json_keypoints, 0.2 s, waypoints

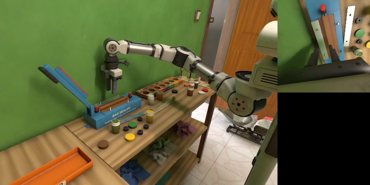R 792 243 131, 6 -1 -100, -100 2 -6, 34. Base. Camera 149 743 495, 61 -67 -42, -73 -68 4
{"arm": {"points": [784.6, 244.1, 251.0, 819.0, 242.1, 132.9, 764.9, 243.3, 129.6]}, "base": [0.0, 0.0, 0.000]}

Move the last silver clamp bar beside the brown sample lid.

{"arm": {"points": [796.4, 245.7, 216.2, 832.7, 244.1, 98.7, 778.6, 243.8, 94.5]}}
